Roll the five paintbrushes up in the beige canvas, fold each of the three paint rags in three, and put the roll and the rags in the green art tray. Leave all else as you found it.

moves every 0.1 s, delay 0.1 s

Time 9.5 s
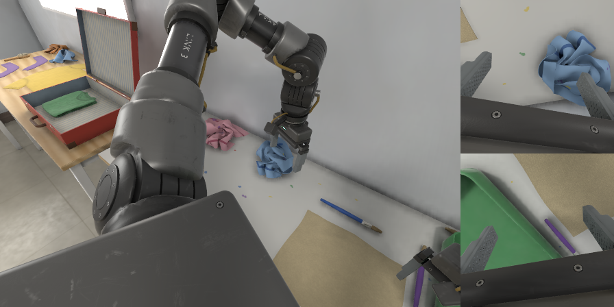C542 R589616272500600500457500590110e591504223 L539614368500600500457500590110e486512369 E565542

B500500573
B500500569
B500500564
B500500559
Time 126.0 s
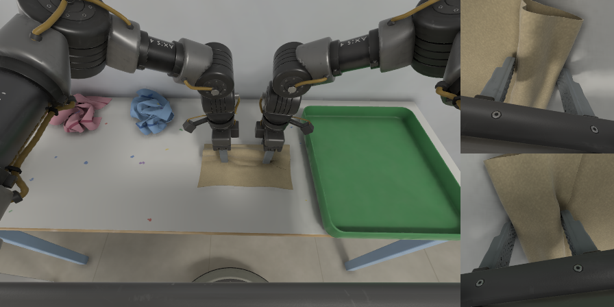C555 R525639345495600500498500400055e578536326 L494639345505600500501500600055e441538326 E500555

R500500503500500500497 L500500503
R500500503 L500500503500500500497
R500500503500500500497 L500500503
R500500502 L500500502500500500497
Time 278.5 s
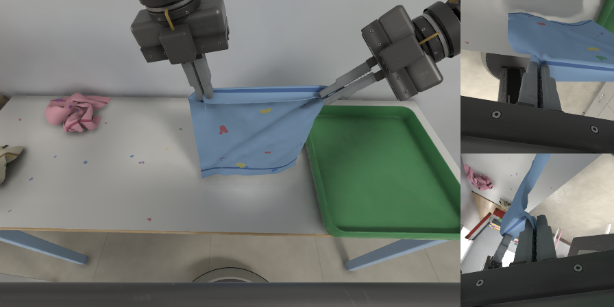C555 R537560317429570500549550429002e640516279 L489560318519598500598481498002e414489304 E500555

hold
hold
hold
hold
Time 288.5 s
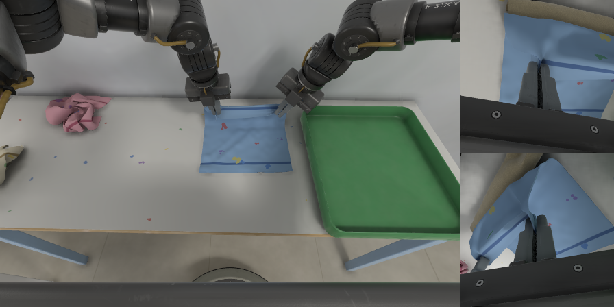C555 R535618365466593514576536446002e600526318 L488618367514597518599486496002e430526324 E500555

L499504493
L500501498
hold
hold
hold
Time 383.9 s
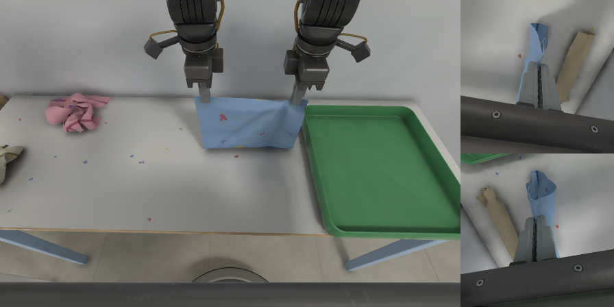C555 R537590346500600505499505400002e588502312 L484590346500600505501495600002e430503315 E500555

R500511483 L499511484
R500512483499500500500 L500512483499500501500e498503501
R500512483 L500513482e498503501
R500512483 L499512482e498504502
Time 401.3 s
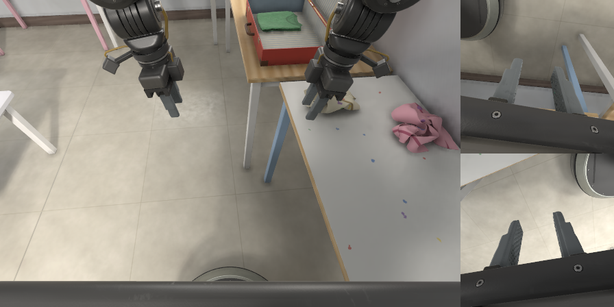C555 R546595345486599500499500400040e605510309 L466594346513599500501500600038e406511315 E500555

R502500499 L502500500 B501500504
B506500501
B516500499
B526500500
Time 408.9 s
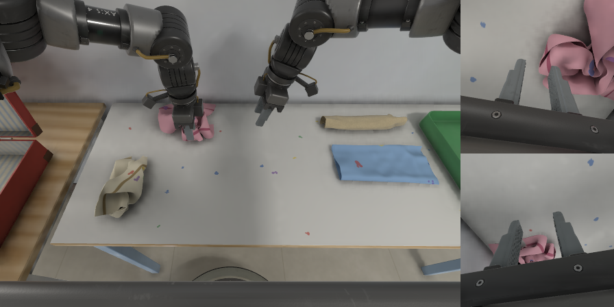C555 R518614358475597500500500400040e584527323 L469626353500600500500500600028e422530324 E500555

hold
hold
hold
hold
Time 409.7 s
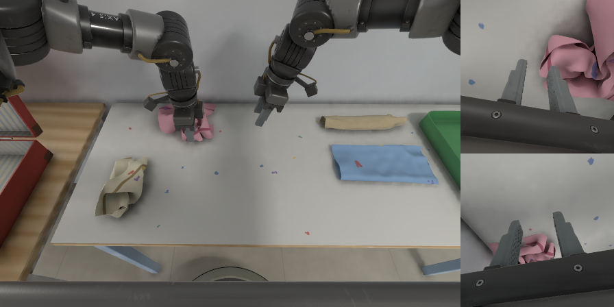C555 R518614358474597500500500400040e584527323 L469629353500600500500500600027e422531325 E500555

L501515500
L501515499
L500515500
L500514500
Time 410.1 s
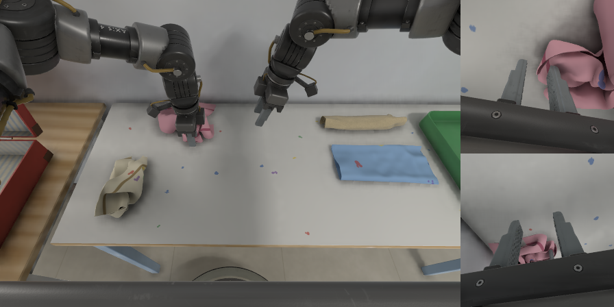C555 R518614358474597500500500400040e584527323 L470636353500600500500500600027e423537326 E500555

L500510500
hold
hold
hold
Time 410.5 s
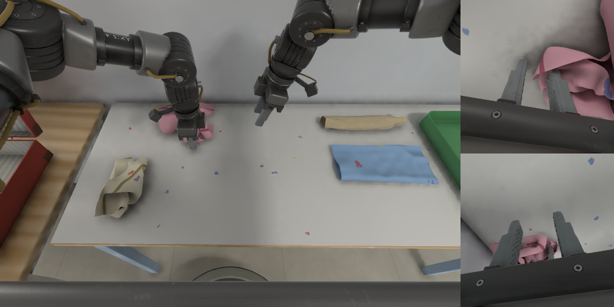C555 R518614358474597500500500400040e584527323 L470638353500600500500500600027e423539326 E500555

hold
L500500501500500500495
L500500502
L500500502500500500495
L500500502500500500495
L500500502
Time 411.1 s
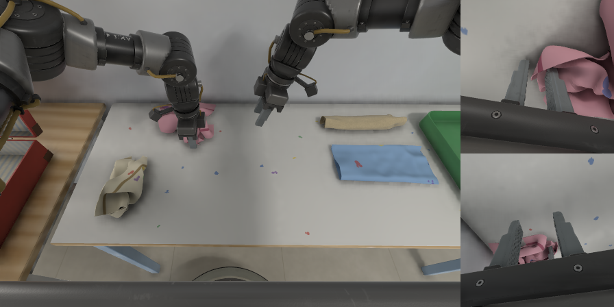C555 R518614358474597500500500400040e584527323 L470638353500600500500500600017e424539326 E500555

L500500502500500500495
L500500502
L500500502500500500496
L500500502
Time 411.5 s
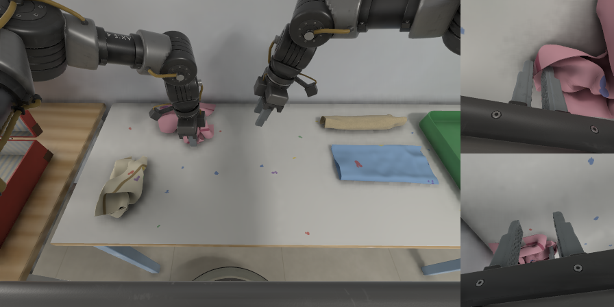C555 R518614358474597500500500400040e584527323 L470638354500600500500500600007e424539326 E500555

L500500502500500500497
hold
hold
hold
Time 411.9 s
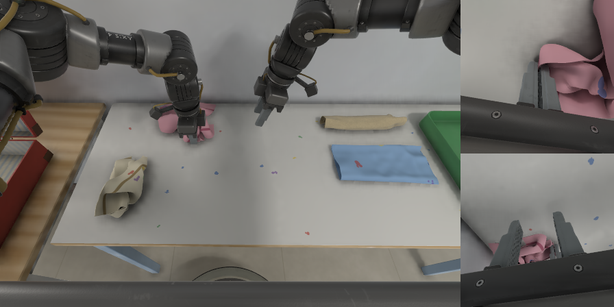C555 R518614358474597500500500400040e584527323 L470638355500600500500500600002e424539326 E500555

L500499500500500500497
hold
hold
L500500500500500500504
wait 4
L499492496
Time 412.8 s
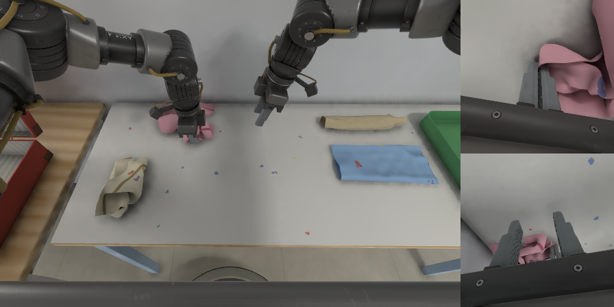C555 R518614358474597500500500400040e584527323 L470638355500600500500500600002e424539326 E500555

L498483493
L498477491
L497477490
L497480485
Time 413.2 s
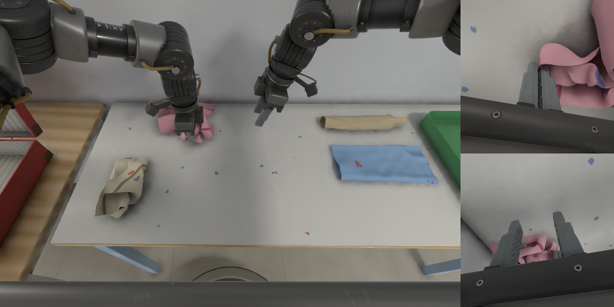C555 R518614358474597500500500400040e584527323 L469631352500600500500500600002e421534325 E500555

L496483481e489485496
L496485478e487484495
L496485477
L496485476
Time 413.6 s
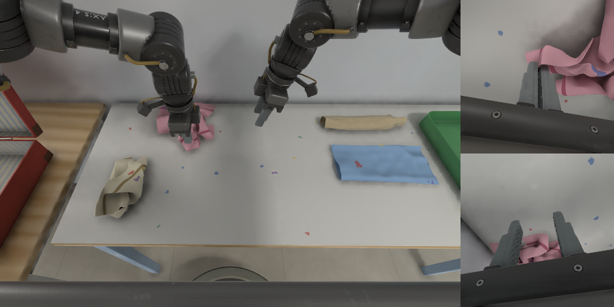C555 R518615358474597500500500400040e584527323 L467624344500600500500500600002e416528323 E500555

L496485477
L496486477
L496486477
L496485477
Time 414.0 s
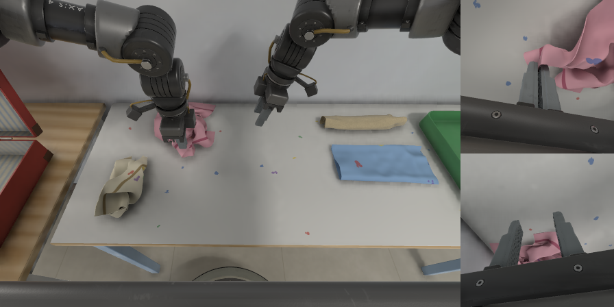C555 R518614358474597500500500400040e584527323 L466620336500600500500500600002e413525322 E500555

L495485477
L496485477
L495486477
L496486477
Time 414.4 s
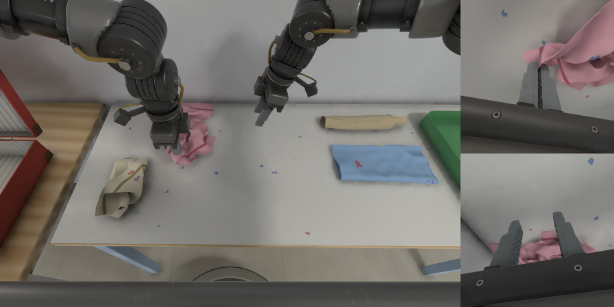C555 R518614358474597500500500400040e584527323 L465614327500600500500500600002e409521320 E500555

L496486479e495486494
L498491486
L499496494
hold
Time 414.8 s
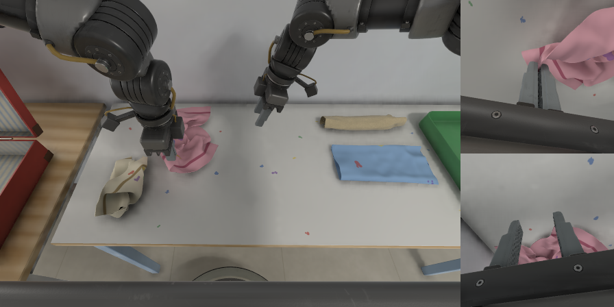C555 R518615358474597500500500400040e584528323 L463610320500600500500500600002e407516318 E500555

hold
hold
hold
R492502497501493499500 L500500499500500497500
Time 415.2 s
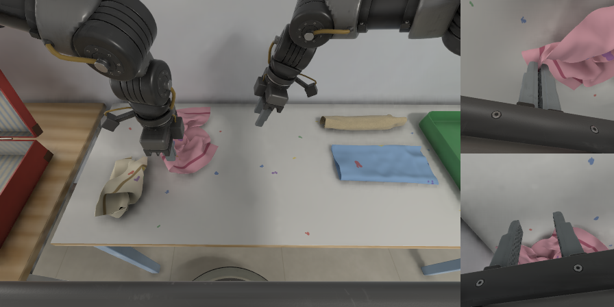C555 R518615358474597500500500400040e584527323 L463610320500600500500500600002e407516317 E500555

R483506495502486497500e477495503 L500500500500500495500
R477508493503481496500 L499500500500500493500
R476507493503481496500 L499500500500500492500
R478507493502481496500 L500500500500500492500
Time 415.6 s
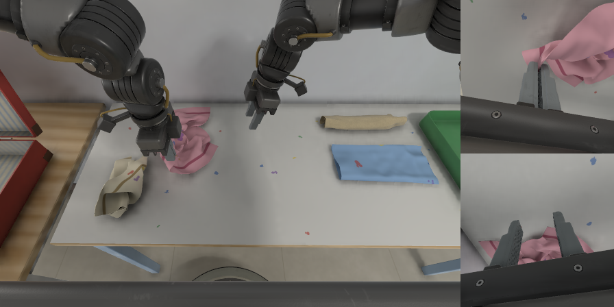C555 R512617356478597498518502402040e577526324 L463609320507600500500500600002e403518316 E500555

R478507493502481496500 L501500500500500493500
R479508493503481496500 L501500500500500493500
R478508493503482496500 L500500500500500493500
R477508493503481496500 L500500499500500492500
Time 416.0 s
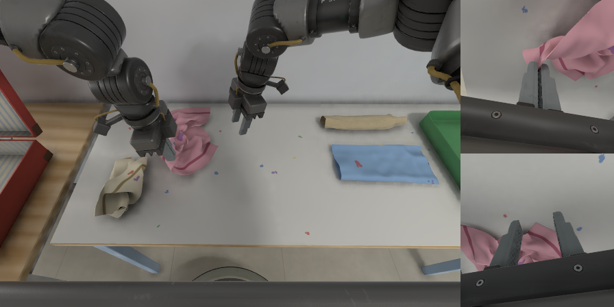C555 R502620353485599496546504411040e562526325 L463609320518598500500500600002e394522314 E500555

R477507493502481496500 L500500499500500493500
R478507494503481496500 L500500500500500493500
R478507494503482497500 L500500500500500493500
R478508493503481497500 L500500500500500492500
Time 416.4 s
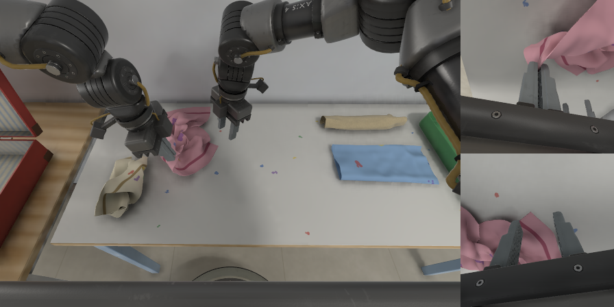C555 R495623350490599496565504424040e552526324 L463609320526597500500500600002e388524312 E500555

R478508493502481496500 L500499500500500492500
R478508494502481496500 L500499500500500493500
R478507494503482496500e469506493 L500499499500500493500
R478507494503481497500e472511494 L500500500500500493500
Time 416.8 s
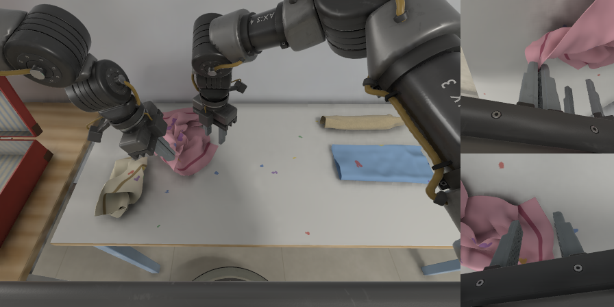C555 R486626348496600497582502443040e540527322 L463609320535594500500500600002e382528308 E500555

R479508494503483497500e474513494 L500500500500500493500
R486511496501489498500e481515496 L500500500
R494513498501495499500e493515500 L500499500500500498500
R501515500e499515502
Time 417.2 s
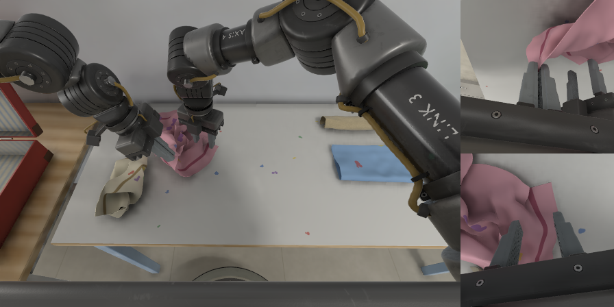C555 R479630346500600500592500460040e530533320 L463609320542591500500500600002e376532305 E500555

R502515500e499516502
R501516500
R499514500
R500510500
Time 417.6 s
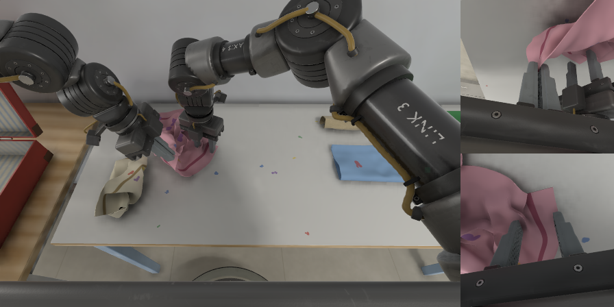C555 R479636346500600500592500460040e529539320 L463609320542591500500500600002e376532305 E500555

hold
hold
hold
hold
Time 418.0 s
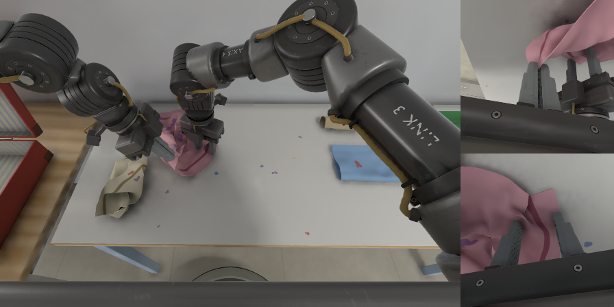C555 R480637346500600500592500460040e529540320 L463609320542591500500500600002e376532305 E500555

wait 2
R500501500
R500503500
Re501507501
R500502500
hold
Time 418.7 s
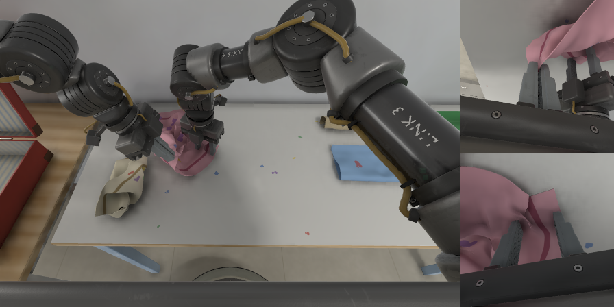C555 R479638346500600500592500460040e529541320 L463609320542591500500500600002e376532305 E500555

hold
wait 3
R500501500
R500503500
R500504500
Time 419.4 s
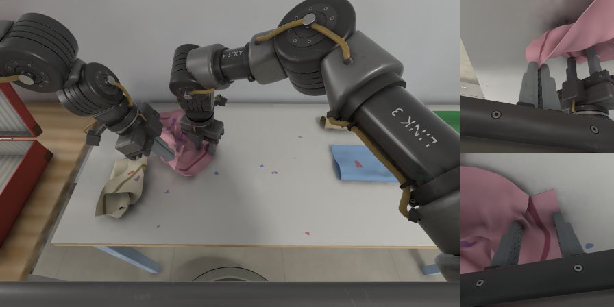C555 R479639346500600500592500460040e529542321 L463609320542591500500500600002e376532305 E500555

R500503500
R501503499500500500497
R500503500500500500496
R500503500
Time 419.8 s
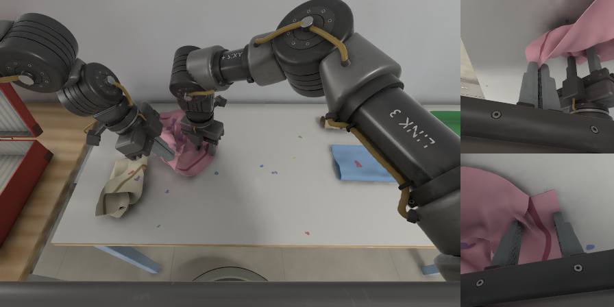C555 R480639346500600500592500460037e529542321 L463609320542591500500500600002e376532305 E500555

R500503500500500500497
hold
hold
hold
R500503500500500500497
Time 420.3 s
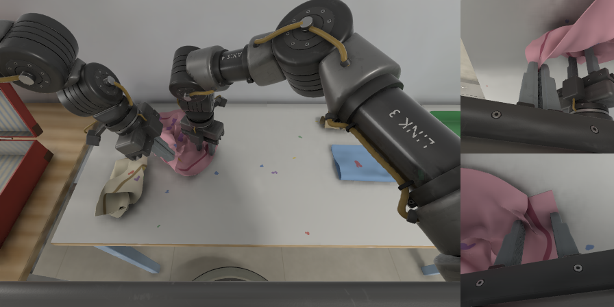C555 R480639346500600500592500460034e529542321 L463609320542591500500500600002e376532305 E500555

hold
hold
hold
R499503500500500501495
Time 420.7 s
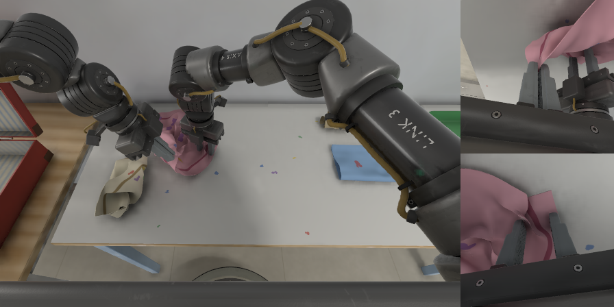C555 R480639346501600500592500460031e529542321 L463609320542591500500500600002e376532305 E500555

hold
hold
hold
R500503499500500500497
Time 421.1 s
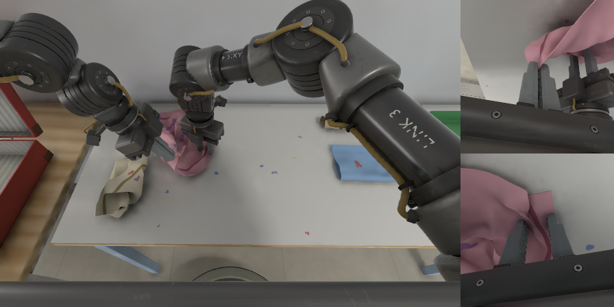C555 R479639346500600500591500460026e529542321 L463609320542591500500500600002e376532305 E500555

hold
hold
hold
R499503500500499500495
hold
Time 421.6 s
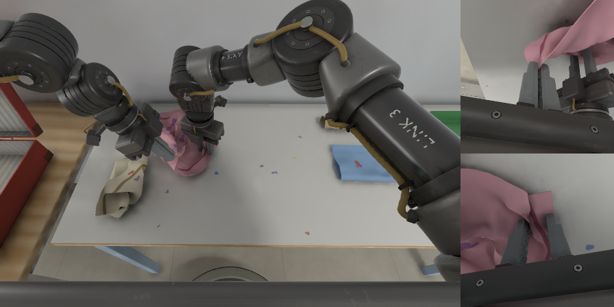C555 R480639346500600500592500460019e529542321 L463609320542591500500500600002e376532305 E500555

hold
hold
R500503499500500501496
hold
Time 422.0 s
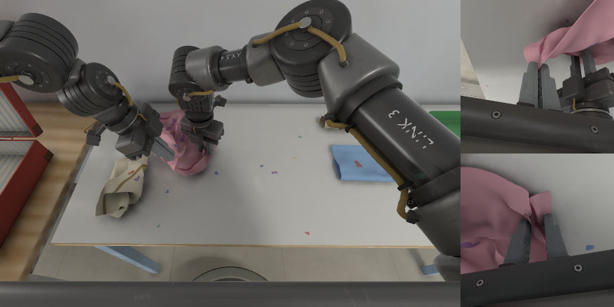C555 R479639346501600500592500460015e528542320 L463609320542591500500500600002e376532305 E500555

hold
hold
R500503500500500500496
hold
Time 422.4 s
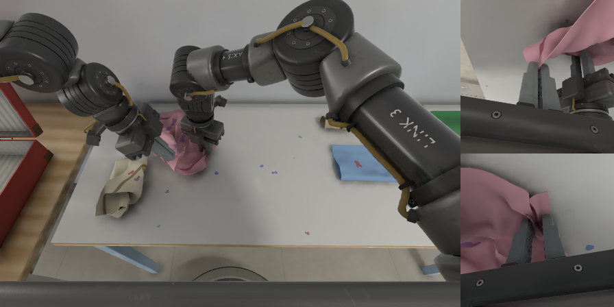C555 R480639346500600500592500460011e529542321 L463609320542591500500500600002e376532305 E500555

hold
hold
R499504500500500500497
hold
R500503499
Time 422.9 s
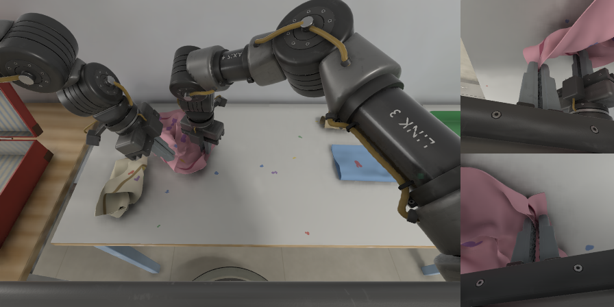C555 R479639346500600500592500460007e529542321 L463609320542591500500500600002e376532305 E500555

hold
R500503500500500500497
hold
R499503500500500500504
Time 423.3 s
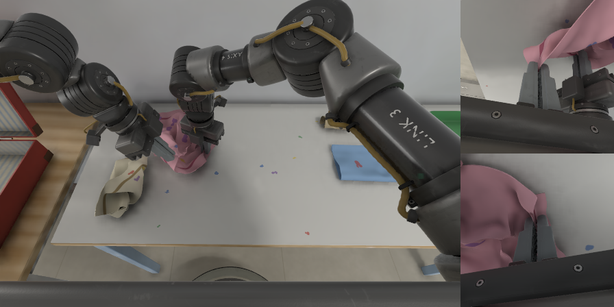C555 R480639346500600500592500460003e529542321 L463609320542591500500500600002e376532305 E500555

hold
R500504499500500500497
R500504499
R500503499
R500503499499500501504
hold
